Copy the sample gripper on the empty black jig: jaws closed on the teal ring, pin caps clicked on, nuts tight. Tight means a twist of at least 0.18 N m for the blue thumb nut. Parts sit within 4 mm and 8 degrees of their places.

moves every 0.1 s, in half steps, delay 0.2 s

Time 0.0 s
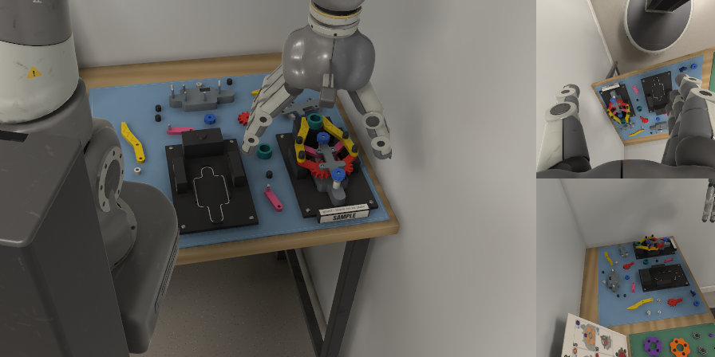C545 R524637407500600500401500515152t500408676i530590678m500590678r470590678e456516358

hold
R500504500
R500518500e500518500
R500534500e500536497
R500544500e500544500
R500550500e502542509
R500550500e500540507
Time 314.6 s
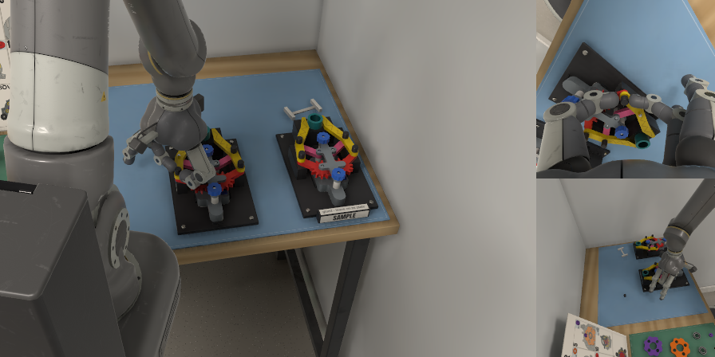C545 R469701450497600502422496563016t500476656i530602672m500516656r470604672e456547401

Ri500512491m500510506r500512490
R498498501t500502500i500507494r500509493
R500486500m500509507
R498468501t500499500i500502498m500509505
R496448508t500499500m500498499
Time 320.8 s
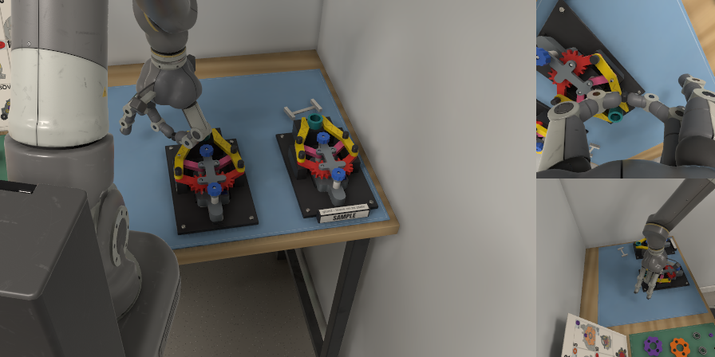C545 R467694466499600500416499553008t500481658i530595676m500512660r470605672e455548405

R502508496
hold
hold
R500500500
hold
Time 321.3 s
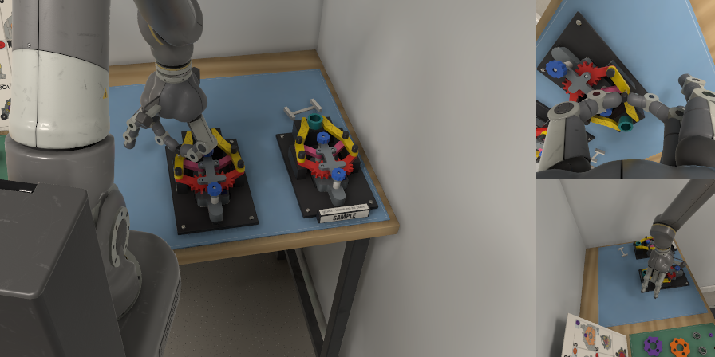C545 R469696461499600499415500552008t500481658i530595676m500512660r470605672e456548404

hold
hold
R498504501t500508496i500504498m500489494r500504497
R498508501t500512494m500482489r500505497
R498514501499500498500t500513493i500502499m500480488r500504497
R500518500i500499501r500503498
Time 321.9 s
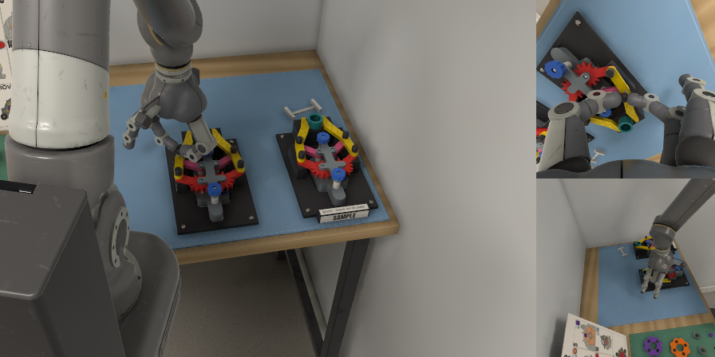C545 R468697461499600498415500552007t500482657i530596675m500512660r470605672e455548404

R500518500500500500500i500498501
R500518500i500498501m500479487
R500514500i500498501r500502498
Re495506509
hold
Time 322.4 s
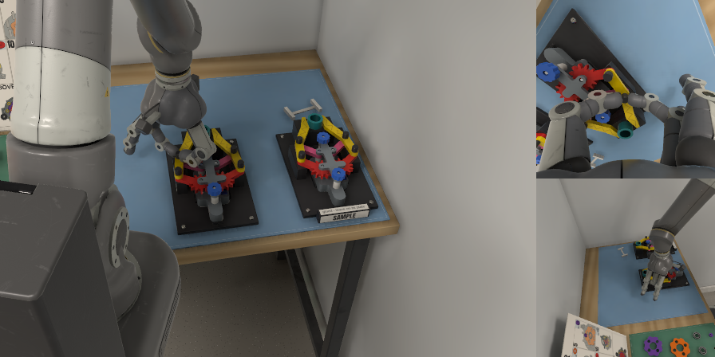C545 R468700461500600498415501552006t500483656i530596676m500512659r470606672e456550408

hold
R501500502
Rt500512495m500480489
hold
hold
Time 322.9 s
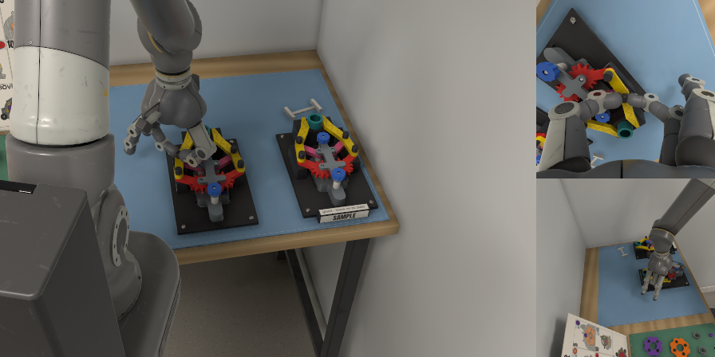C545 R468700462500600498415501552006t500483656i530595676m500512659r470602674e455550408

hold
R500500500
hold
hold
hold
R500500500
